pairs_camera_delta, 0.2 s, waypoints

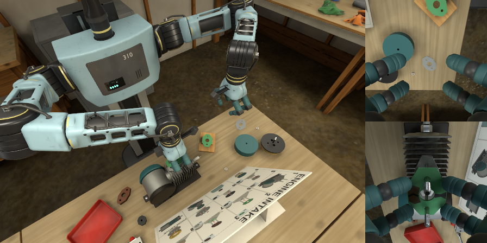R -25 131 616, 7 61 79, 55 64 -54, 29, tips 19 -22 109, 19 23 109, -19 24 109, -19 -22 109. L 169 -48 663, 6 60 79, -54 -65 53, 40, tips 18 28 112, 19 -28 112, -19 -28 112, -19 28 112. Base. Camera 723, -7 -60 -79

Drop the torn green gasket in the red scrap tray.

R: position x=-2 y=-20 z=-26 rotation rx=+0.1 ry=-0.1 rz=+0.1 grip=-15 thumb thumb_x=+0 thumb_y=+4 thumb_z=-2 index index_x=+0 index_y=-6 index_z=-4 middle middle_x=+0 middle_y=-6 middle_z=-3 ring ring_x=+0 ring_y=+4 ring_z=-3 | L: position x=+0 y=+0 z=+0 thumb thumb_x=+0 thumb_y=+0 thumb_z=+0 index index_x=+0 index_y=+1 index_z=+0 middle middle_x=+0 middle_y=+0 middle_z=+0 ring ring_x=+0 ring_y=+0 ring_z=+0 | base forward=+0 left=+0 turn_left=+0.0
